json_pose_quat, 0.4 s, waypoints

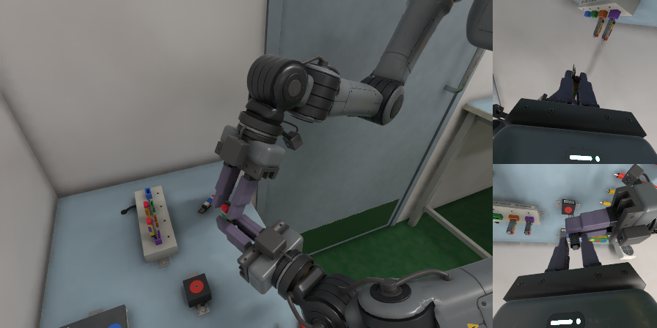R 646 -68 211, 46 16 -87, -32 95 1, 26. L 646 -68 174, 32 -95 0, 94 32 -12, 14. Base. Camera 767 232 547, -36 -71 -61, -90 44 2
{"right": {"position": [0.646, -0.068, 0.211], "rotation": [0.249, -0.156, 0.955, 0.045], "gripper": 0.026}, "left": {"position": [0.646, -0.068, 0.174], "rotation": [0.548, 0.377, 0.600, -0.444], "gripper": 0.014}, "base": [0.000, 0.000, 0.000]}

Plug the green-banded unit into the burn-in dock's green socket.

{"right": {"rotation": [0.250, -0.157, 0.954, 0.043], "gripper": 0.000}, "left": {"position": [0.645, -0.067, 0.174], "rotation": [0.550, 0.379, 0.598, -0.442], "gripper": 0.036}, "base": [0.000, 0.001, 0.000]}
